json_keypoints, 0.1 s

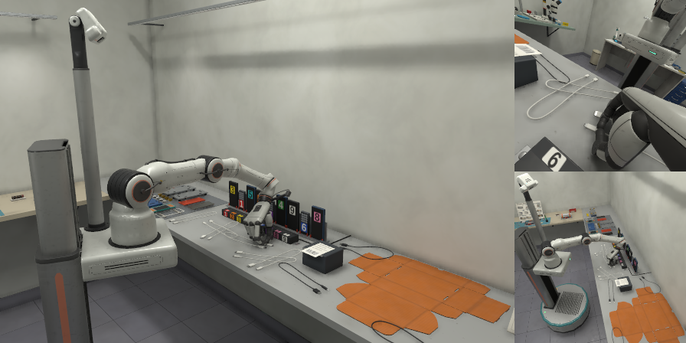R 627 227 779, 11 -24 -96, -85 -52 3, 0, tips 24 56 155, 27 75 156, 9 62 94, -14 58 83, -30 58 75. Base. Camera -6 -1375 1538, 34 91 -24, 94 -35 -1
{"arm": {"points": [613.8, 255.9, 894.2, 635.7, 231.8, 778.2, 618.6, 221.5, 778.9], "thumb": [24.2, 56.4, 154.6], "index": [27.4, 75.1, 156.2], "middle": [9.0, 61.7, 93.7], "ring": [-13.6, 57.8, 83.5], "little": [-30.2, 57.9, 75.4]}, "base": [0.0, 0.0, 0.000]}

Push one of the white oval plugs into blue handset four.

{"arm": {"points": [613.4, 256.4, 899.0, 635.6, 232.6, 783.0, 618.5, 222.2, 783.6], "thumb": [25.2, 64.5, 150.2], "index": [28.4, 67.2, 151.8], "middle": [9.0, 62.7, 89.7], "ring": [-14.5, 58.7, 80.9], "little": [-30.2, 58.9, 72.4]}}
